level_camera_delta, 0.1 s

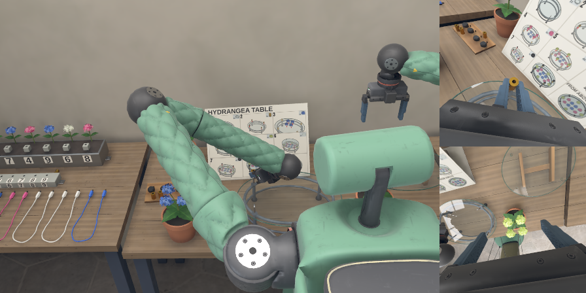R 480 787 1183, 0 100 0, 100 0 -1, 110. L 58 1026 1215, -50 61 61, 77 -1 63, 16. Camera 1168, -4 59 81, 100 7 0

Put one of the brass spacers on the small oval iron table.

R500500500500500500500 L500503500500500500484
